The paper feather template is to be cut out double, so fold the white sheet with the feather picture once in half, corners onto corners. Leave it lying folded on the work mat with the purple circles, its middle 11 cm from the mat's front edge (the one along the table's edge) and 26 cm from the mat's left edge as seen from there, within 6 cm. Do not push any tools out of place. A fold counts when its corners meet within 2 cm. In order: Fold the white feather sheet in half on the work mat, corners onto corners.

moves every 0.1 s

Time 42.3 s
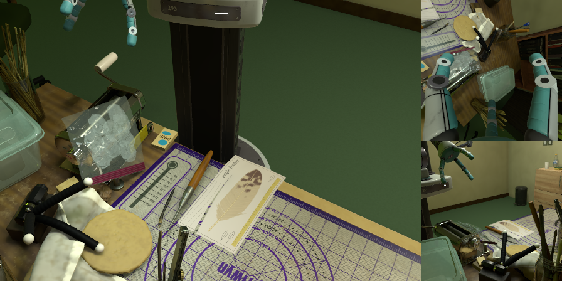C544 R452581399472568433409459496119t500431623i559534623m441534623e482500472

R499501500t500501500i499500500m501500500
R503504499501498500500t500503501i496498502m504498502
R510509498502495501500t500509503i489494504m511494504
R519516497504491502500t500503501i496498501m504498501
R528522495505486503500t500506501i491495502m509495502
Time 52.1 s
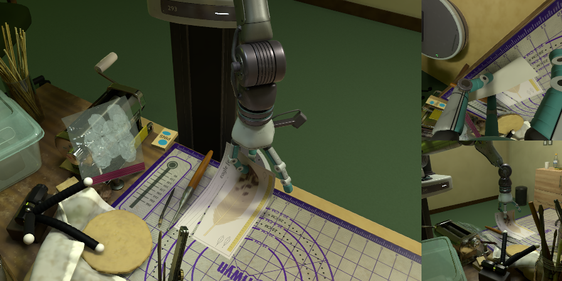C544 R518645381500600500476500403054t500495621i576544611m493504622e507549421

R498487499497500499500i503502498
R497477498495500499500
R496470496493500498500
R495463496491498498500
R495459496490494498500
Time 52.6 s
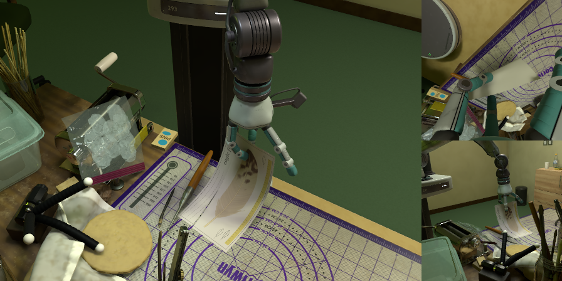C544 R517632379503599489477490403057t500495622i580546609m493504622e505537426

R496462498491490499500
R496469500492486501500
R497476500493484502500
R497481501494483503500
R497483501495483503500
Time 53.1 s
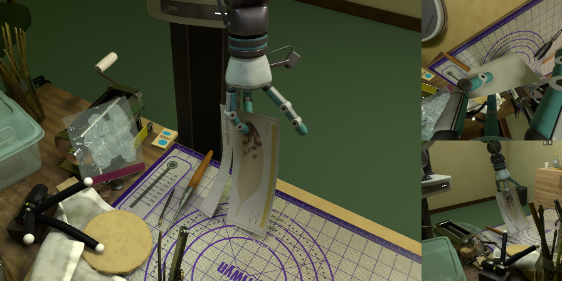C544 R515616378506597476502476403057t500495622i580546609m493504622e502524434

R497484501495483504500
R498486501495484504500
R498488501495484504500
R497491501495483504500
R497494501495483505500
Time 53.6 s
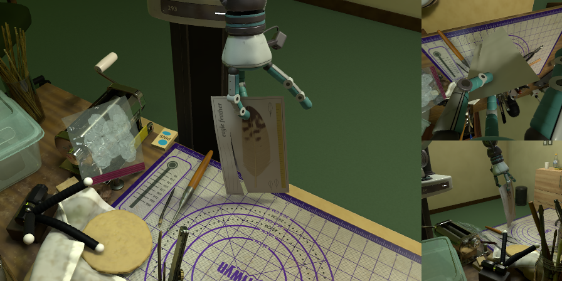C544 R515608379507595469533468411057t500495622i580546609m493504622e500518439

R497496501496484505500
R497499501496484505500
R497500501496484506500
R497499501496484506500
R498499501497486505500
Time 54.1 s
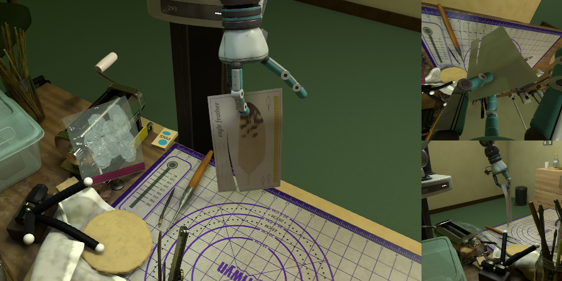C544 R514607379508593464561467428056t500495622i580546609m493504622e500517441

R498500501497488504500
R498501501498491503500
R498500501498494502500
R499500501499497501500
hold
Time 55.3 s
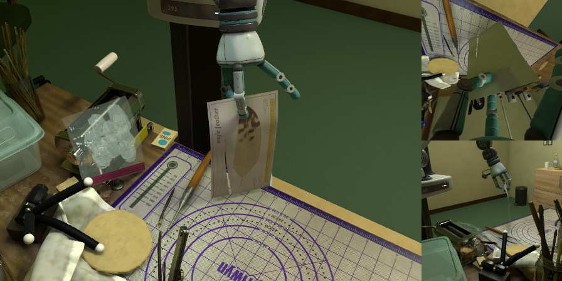C544 R513610379509590458573465441056t500495622i580546609m493504622e499517440

R500526492488499498500
R501528490488500497500
R501527490488500497500
R501527491488500497500
R501528493489500497500
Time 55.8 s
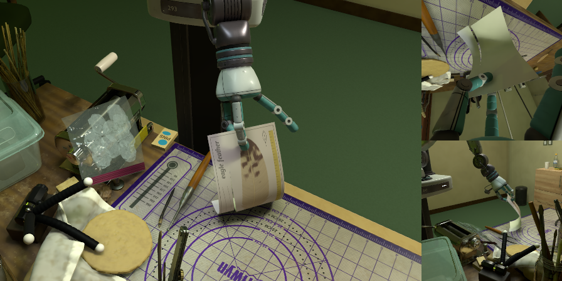C544 R514623373513579440572451451057t500495622i580546609m493504622e501527431

R500529496492500498500
R499528499494500499500
R499524501496500499500
R499518502
R499510502
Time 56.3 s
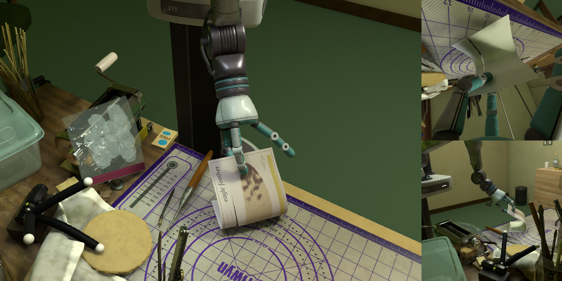C544 R514636372514572433570445456057t500495622i580546609m493504622e503540424

R499504501
hold
hold
R501507497503500500500
R502515492506500501500
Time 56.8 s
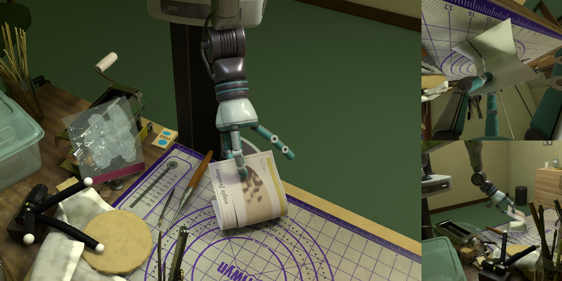C544 R514638372514573434570445455057t500495622i580546609m493504622e503542423

R503520490511500502500
R502522492515500503500
R501519495517500504500
R500515498517500504500
R500510499518500504500
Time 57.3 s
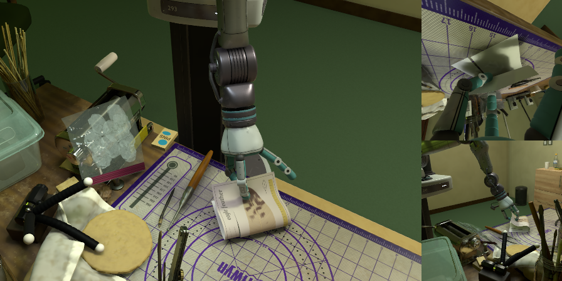C544 R515648368510589455573463443056t500495622i580546609m493504622e504548421

R500506499518500504500
R499504500515500503500
R499503500512500503500
R499502501507500502500
hold
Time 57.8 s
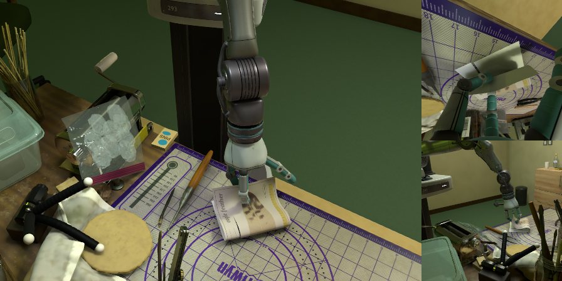C544 R516650368505597478575482436056t500495622i580546609m493504622e504554419

hold
R499501501500500500500
Rt500491501i496498504m501499501
Rt500484501i490494509
Rt500478504
Rt500476503
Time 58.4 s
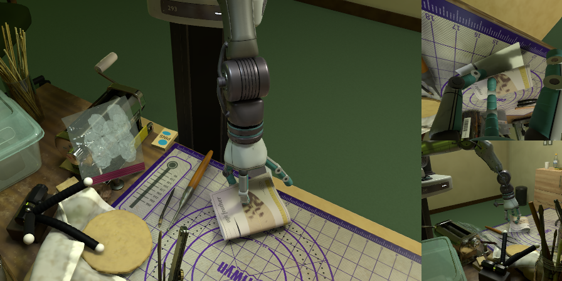C544 R515651368505597478575482436060t500480624i573542615m494503623e504554419

Rt500475501
Rt500477498
Rt500484497
hold
hold
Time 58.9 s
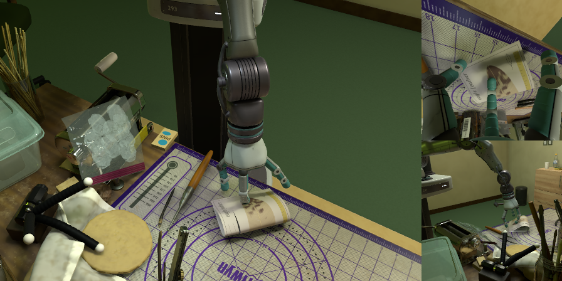C544 R515650368505597478575482436079t500449623i570540618m494503623e504554419

Rt500499500
hold
hold
R499500500501494501500
R498500500501488503500
R498501500501484504500
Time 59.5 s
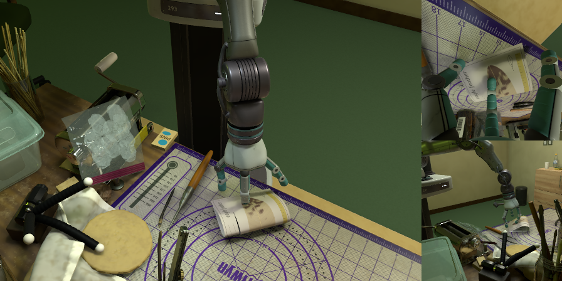C544 R515650368504598480582485445079t500448623i570540618m494503623e504554419

R498501500502482504500
R498501500502482504500
R497501500501482504500
R497501500501483503500
R498501500501486503500
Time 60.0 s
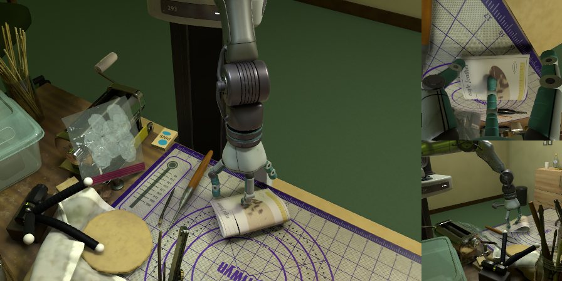C544 R514651368503599484596492473079t500448623i570540618m494503623e504556418

R499501501501492502500
R499500501
hold
R499500501500500500500
Rt500511500i496497502
Rt500528500i491495504
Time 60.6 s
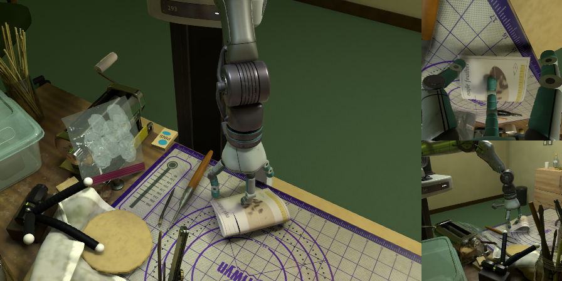C544 R514651368503599485597494478077t500451623i569540618m494503623e504556418

R499501500i485491507
Rt500521499i478488508
Ri478487506
Ri478487504
Ri478487501
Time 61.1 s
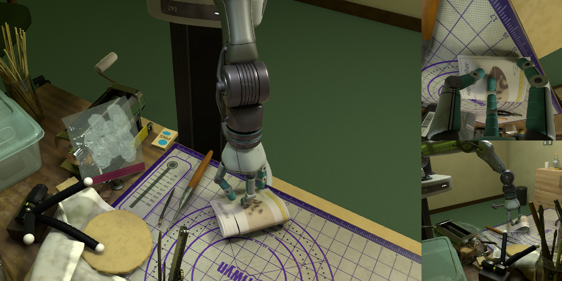C544 R514651368503599485597494478036t500480623i541524628m494503623e504557418

Ri479488498
Ri484491497
Ri489494496
Ri494496497
hold
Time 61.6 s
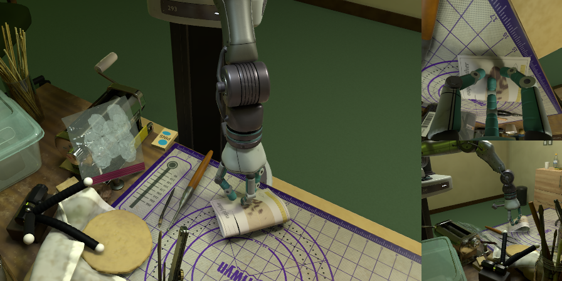C544 R514651368503599485597494478017t500481623i518511624m494503623e504557418

hold
R499502501
R499504501
R500506501
R500507500
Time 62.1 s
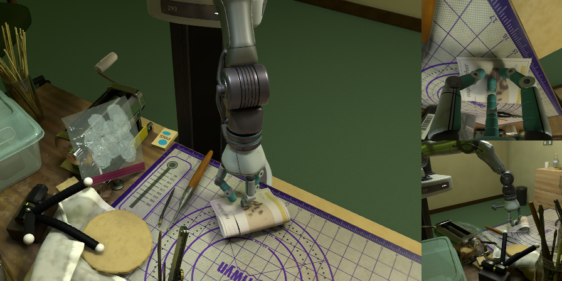C544 R514652368503599485597494478017t500481623i517510623m494503623e504558418

R499507500
R499507501
R499507501
R499507500
R499508500
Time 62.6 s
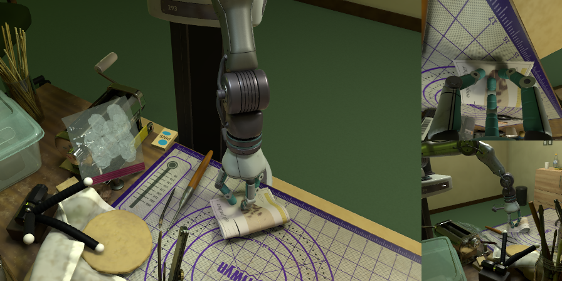C544 R514655368503599485597494478016t500481623i516509622m494503623e504560418

Rt500500501
R499507500i501501502
Rt500500502i502501503
Ri502501504
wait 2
Rt500499499i501501499
Rt500499498
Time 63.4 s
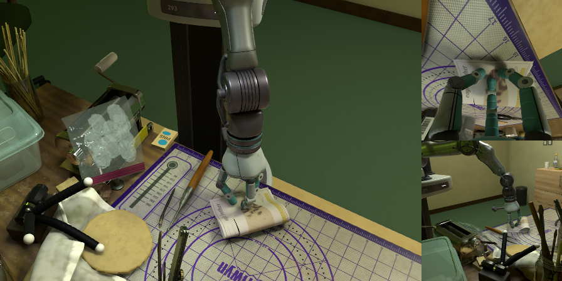C544 R514654368503599485597494478015t500481624i516509624m494503623e504560418

Rt500499497i503502498m491505499
Ri503502499
Rt500499500i504502501m479512506
Rt500500502i502501503m479512505
Rt500501504i500500503m479512504
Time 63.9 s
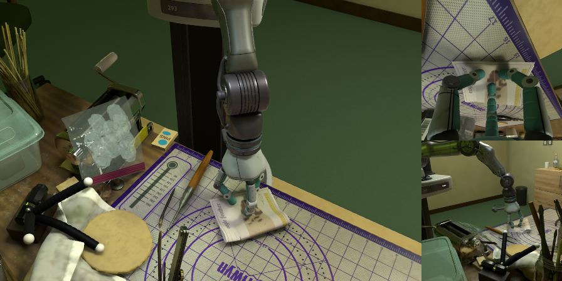C544 R514655368503599485597494478028t500481621i517510621m480512626e504560418

Rt500502505m478513502
Ri500500502m478513498
Rt500500503m478513496
Rt500496502m480511495
Rt500492501
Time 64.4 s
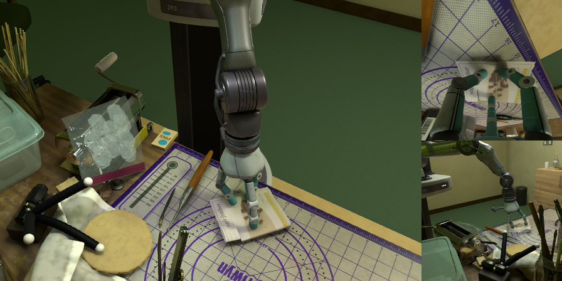C544 R514654368503599485597494478051t500485625i517510624m446531625e503560418

Rt500489499
Rt500487498
Rt500486497i501501500
Rt500489499i503502501
Rt500496502i506503503
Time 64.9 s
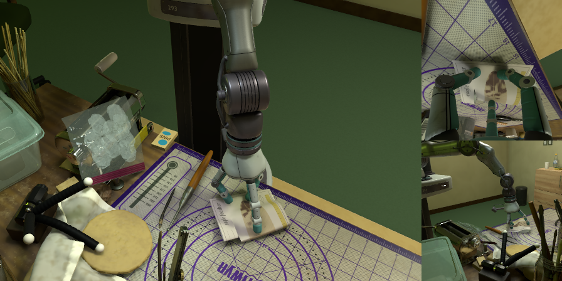C544 R514655369503599485597494478062t500473620i514508621m440535623e504560418

Rt500502504i507504505
R499505499501500500500t500502503
R499507498503500501500
R500508498505500501500
R500509499507500501500i502501500
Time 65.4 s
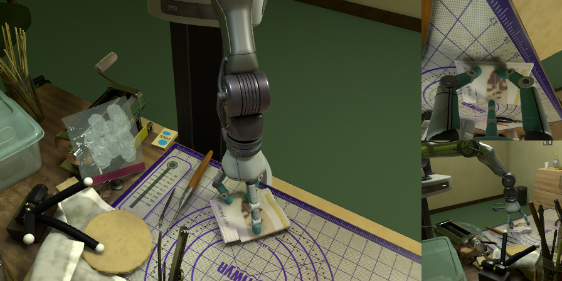C544 R514654368502599489597496477062t500474623i515509623m440535623e504562417

R499509499507500501500i503502500
R499509499507500501500i504503501
R499509499507500501500i502501501
R499509499507499501500
R499509500506499501500i501500501
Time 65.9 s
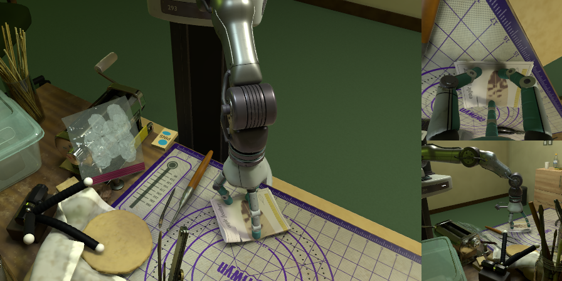C544 R514655368499600502597501477063t500475623i516509622m439535623e504574417

R499508501504500501500
Rm501499500
R498505503
R498501503
R498494503502500500500
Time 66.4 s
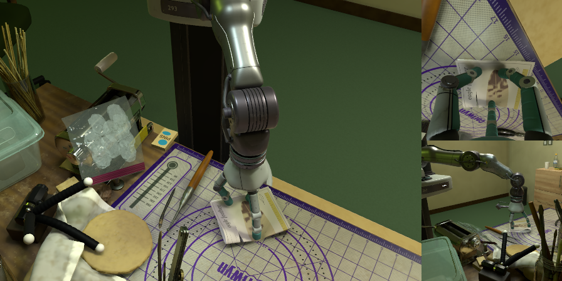C544 R514655367499600504597502478063t500475623i516510623m439535622e504576417

R498489503500500500500
R499485502497500499500
R499485502496500499500
R499489502496500499500
R499495501
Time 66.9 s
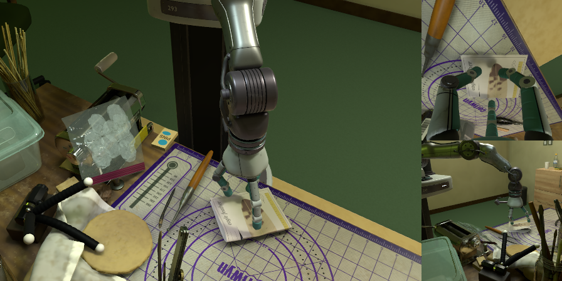C544 R514648368500600499597500478062t500475623i517510623m440535622e504563417

hold
hold
hold
R501499494497501499500t500489500i511506501m513493503
R504497488493501498500t500475500i527516500m516491501
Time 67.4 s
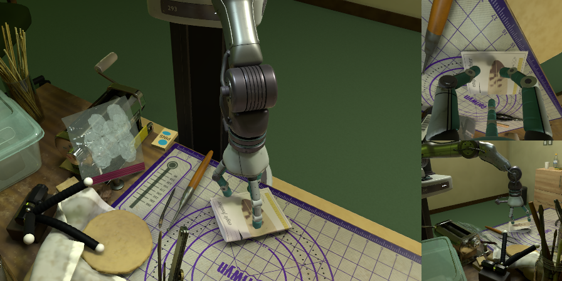C544 R514647366501600496597498477066t500468624i522513624m446531624e504563417

R506496483490501498500t500476500i527515500m512493500
R507495479488502497500
R507494477488502497500
R507494477487502496500
R508497477487502496500
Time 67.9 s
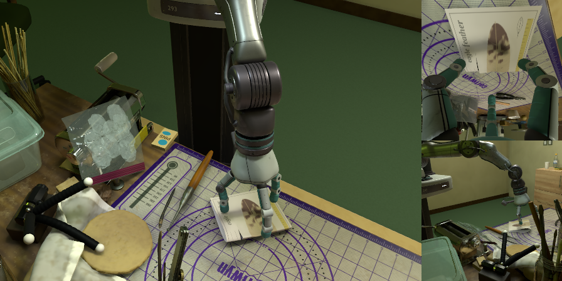C544 R518644354505597474596488475090t500448624i545526624m455526623e504562417

R507500478488502496500
R505505484491502497500
R503509490494501498500
R501511496
R500511499
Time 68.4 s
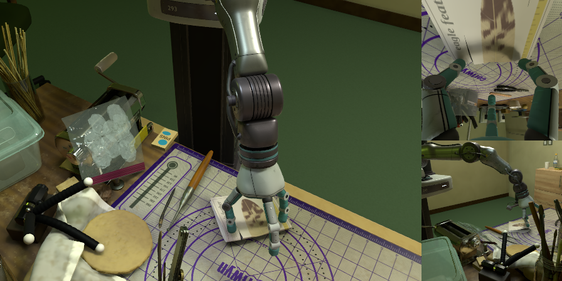C544 R521648347508593464595482475090t500448624i545526624m455526623e505567417

R499511500
R499509500
R499506501
R499502501
hold
hold
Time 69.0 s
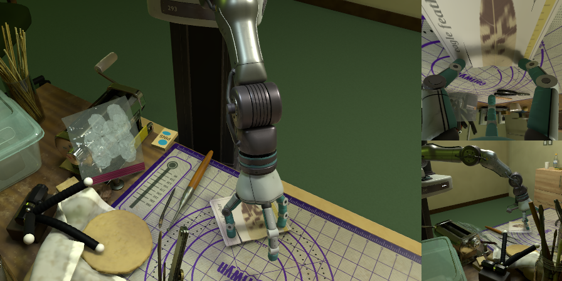C544 R521651347508593464595482475090t500448624i545526624m455526623e505571417

R499502501
R499505501
R499507500
R499507500
R499508501
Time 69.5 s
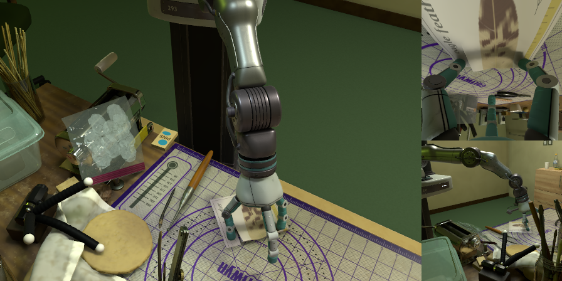C544 R521652347508593463595482475090t500448624i545526623m455526623e505573417

R499509501
R497509500i502501500
hold
R497510500i503502501
Ri504502501
hold
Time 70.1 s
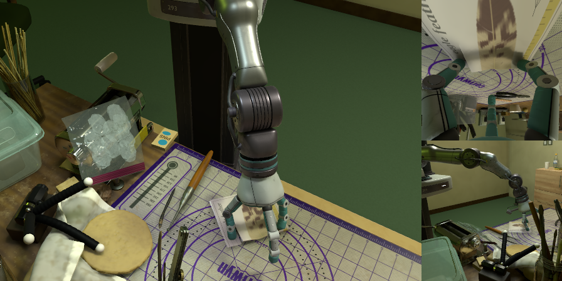C544 R521652347508593464595482475089t500448623i543525623m455526623e505574417

Ri504503501
hold
Ri505503501
Ri506504501
R496507499
R496501499t500501499i508504500
R496498499i509505500
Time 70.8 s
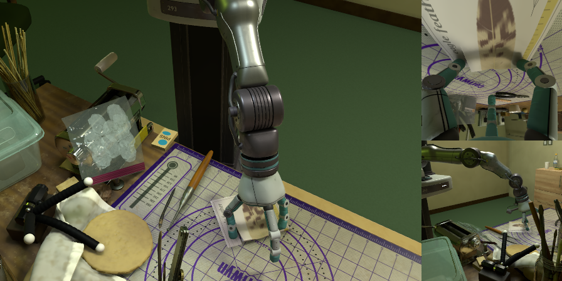C544 R522652347508593464595482475090t500448623i545526624m455526623e505573417

hold
R497499499498500500500t500499501i505503499
R501499498497500499500i498499500
R504499497496499499500t500504501m503498500
R505500496495499499500t500510500i490494501m509495500
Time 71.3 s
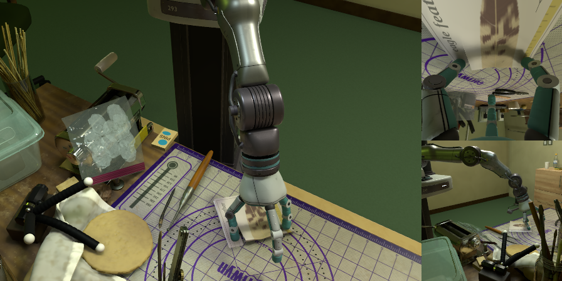C544 R522651346509591460595480477090t500450624i548528623m456525623e506571417

R505500496496499499500t500514499i485491501m516491499
R505500497496499499500t500513499i484491500m515491499
R504500498497499499500t500507499i492495499m508495499
R502500499t500504500
Rt500508499i496498498m504497499
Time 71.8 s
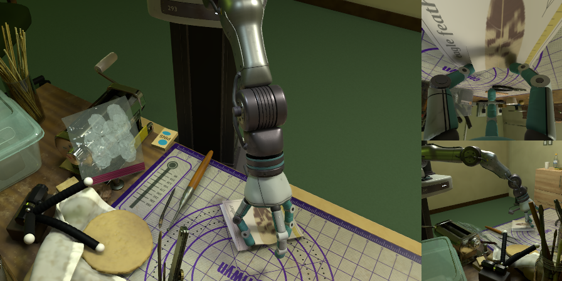C544 R525651344511589456595478479058t500464623i533519623m471517622e506571417

Rt500506500i497499499m503498500
Rt500505500
hold
Rt500502500
hold
R499501501
R499502501t500497501i500500501m498501501
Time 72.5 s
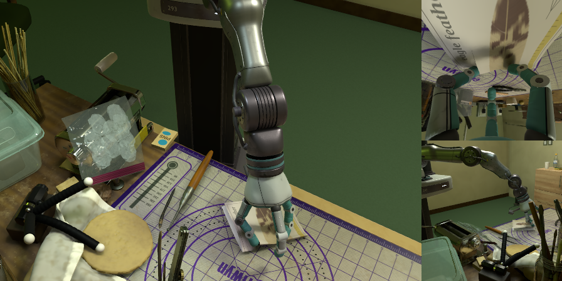C544 R525651344511589456595478479049t500471622i531518622m474515622e506571417

R500502499499500499500t500493501i501501501m495503501
R503502497497500499500t500492501m495503501
R506501495495499499500t500495500m496502500
R508500494495499499500
R508500494495499498500
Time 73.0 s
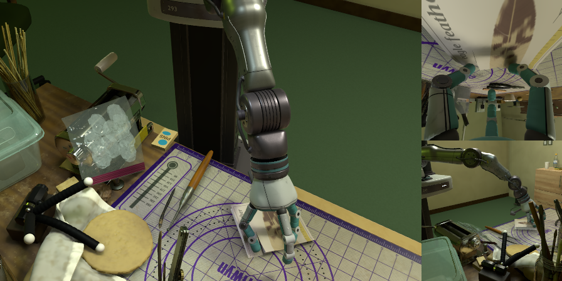C544 R528652342513586451595475481059t500464623i531518623m469518623e507573417

R507500494495499498500
R507500494495499499500
R507500494494499499500
R507500494494499498500
R507500494495499499500
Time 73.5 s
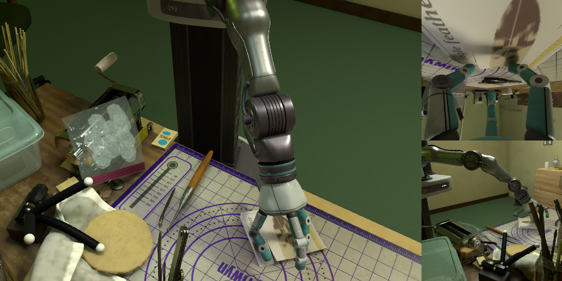C544 R532651338516580443595471486059t500463623i531518623m468518623e509576418

R506500495496499499500
hold
hold
hold
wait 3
R499493500
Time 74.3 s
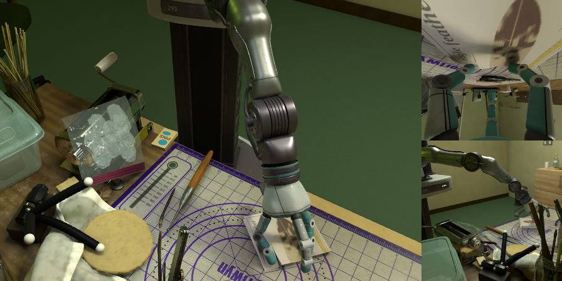C544 R533651337517579441594470487059t500463623i532518623m468518623e509578418

R499485501
R498476505503500501500
R497469510506500502500
R495467517510500503500
R494468522513500504500
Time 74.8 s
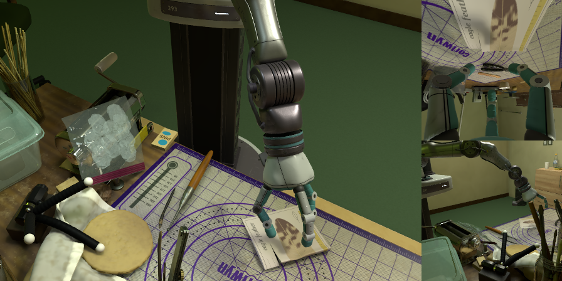C544 R532636342515585449595474484059t500463623i532518623m468518623e509562419

R494470523514500504500
R494473522514500504500
R495480518511500503500
R497486512508500502500
R498493507
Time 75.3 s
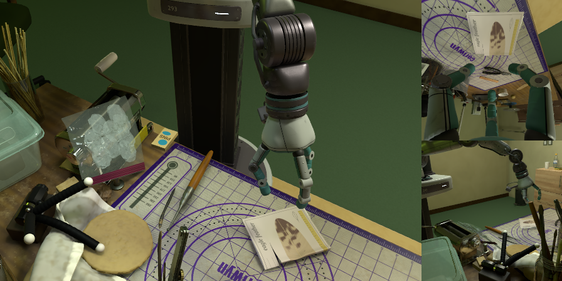C544 R530625351510594466597483480059t500463623i532518623m468518623e509551421

hold
hold
hold
hold
hold
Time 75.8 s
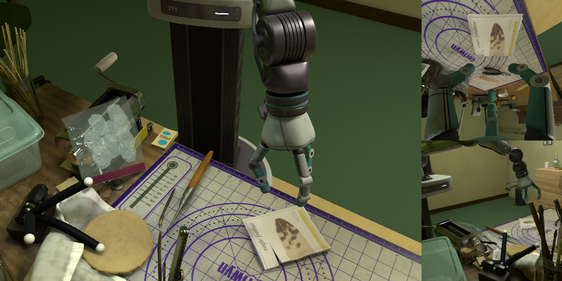C544 R530625352510594467597483480059t500463623i532518623m468518623e509550421

hold
hold
hold
hold
hold
